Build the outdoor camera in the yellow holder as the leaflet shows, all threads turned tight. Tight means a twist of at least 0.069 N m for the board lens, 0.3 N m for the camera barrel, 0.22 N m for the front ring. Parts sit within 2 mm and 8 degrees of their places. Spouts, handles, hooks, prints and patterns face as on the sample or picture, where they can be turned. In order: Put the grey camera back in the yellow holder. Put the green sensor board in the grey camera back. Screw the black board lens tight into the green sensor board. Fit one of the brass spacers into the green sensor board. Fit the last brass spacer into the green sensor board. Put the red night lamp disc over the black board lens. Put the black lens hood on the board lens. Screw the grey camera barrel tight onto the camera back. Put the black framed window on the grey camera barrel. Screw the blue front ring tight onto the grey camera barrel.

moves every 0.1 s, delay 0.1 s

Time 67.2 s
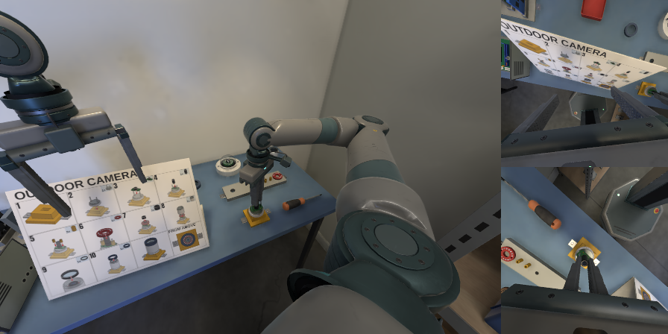C537 R506618352500600500436500423017e588558367 L422570314500600500572500570128e374515244

R500499499500573500500
R500499499500573500500
R500499498500573500500
R500499498500574500500e500498501
R500499498500574500500
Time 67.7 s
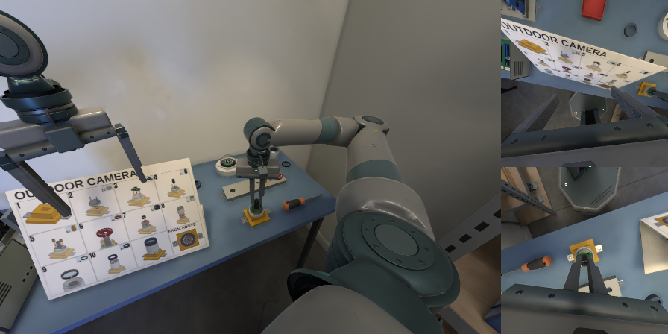C537 R506618352500600500403500525017e588559367 L422569314500600500572500570128e374515244

R500499498500574500500
R500499499500573500500
R500499499500573500500
R500499499500573500500
R500499498500573500500e499498501
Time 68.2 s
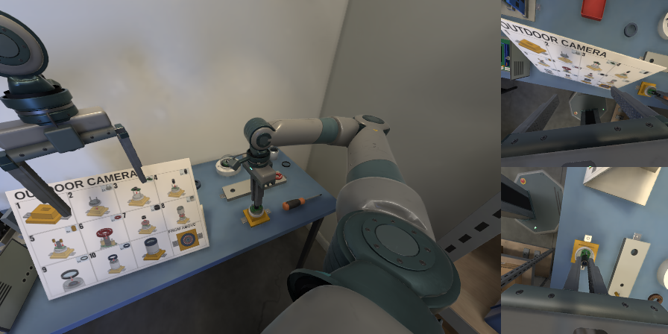C537 R506618352500600500462500592017e589558367 L422569314500600500572500570128e374515245

R500499498500573500500
R500499498500573500500
R500499498500574500500
R500499498500574500500
R500499498500573500500
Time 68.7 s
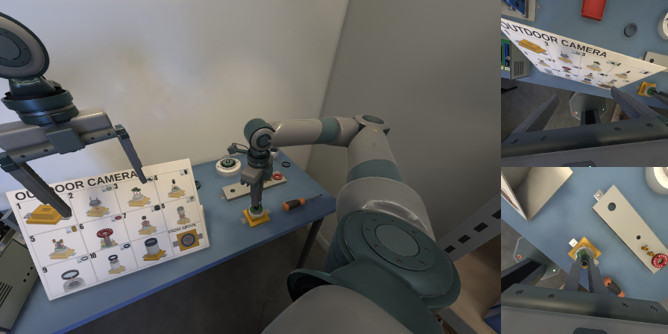C537 R506619352500600500559500581017e588558367 L422570314500600500572500570128e374515245

R500499498500573500500e500498500 Le501501502
R500499498500573500500
R500499498500574500500
R500499498500574501500
R500499498500570501500
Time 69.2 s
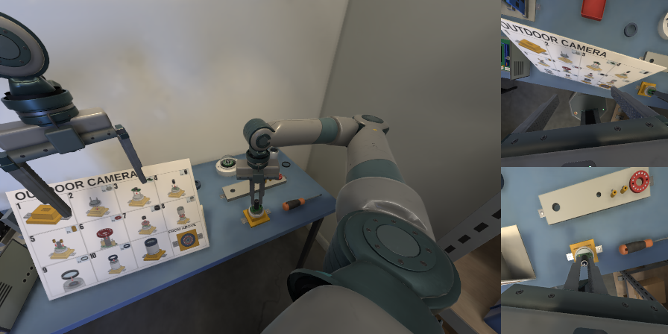C537 R506618352500600501600500491017e588558367 L422570314500600500572500570128e374515244

R500499499500550501500
R500499499500528500510
hold
hold
hold
